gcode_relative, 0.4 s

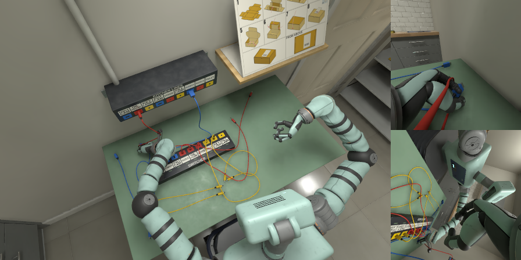R 457 -249 1077, 56 67 -50, -77 64 0, 13, tips 14 21 91, 14 58 92, 5 36 62. L 764 264 838, 67 -3 -74, -1 -100 3, 18, tips 14 -28 102, 17 -48 103, 3 -69 105. Base. Camera 249 180 1806, 43 -18 -88, -43 -90 -3

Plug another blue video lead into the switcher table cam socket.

T1 G91 G1 X0.0 Y0.0 Z0.0 A0.0 B0.0 C0.0 S13.2
T2 G91 G1 X-0.7 Y0.2 Z-0.5 A0.5 B-0.1 C0.0 S22.7
T2 M100 (thumb) 0.0 4.8 1.4
T2 M100 (index) 0.5 -2.5 0.7
T2 M100 (middle) -0.2 1.2 0.0
